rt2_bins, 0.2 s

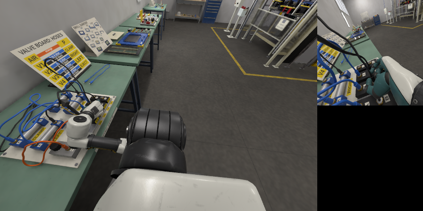R 427 -450 89, 71 -44 -56, -52 -85 0, 7, tips 18 31 106, 18 63 108, 6 44 74, -10 40 66, -22 39 59. Base. Head -85 49. Camera 17 -82 577, 3 -65 -76, -100 -9 4

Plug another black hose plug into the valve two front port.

0 128 128 128 128 128 128 247 128 128 128 129 125 128 128 128 128 128 128 128 128 128 128 128 128 128 128 128
